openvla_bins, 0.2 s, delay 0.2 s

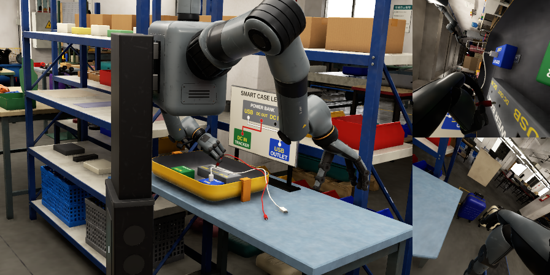R 345 122 1297, -4 97 22, 95 -3 30, 96, tips 17 -13 122, 29 106 123, 6 107 125, -18 107 121. L 63 102 2099, 62 76 19, -34 4 94, 1, tips 17 -32 108, 24 -53 109, 6 -45 66, -13 -42 58. Base. Camera 651, 4 -97 -22

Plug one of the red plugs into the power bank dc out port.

128 128 128 128 128 128 255 128 128 128 128 128 128 128 128 128 128 128 128 132 133 128 139 129 129 0 128 128 128 128 128 128 128 128 128 128 128 128 128 128 128
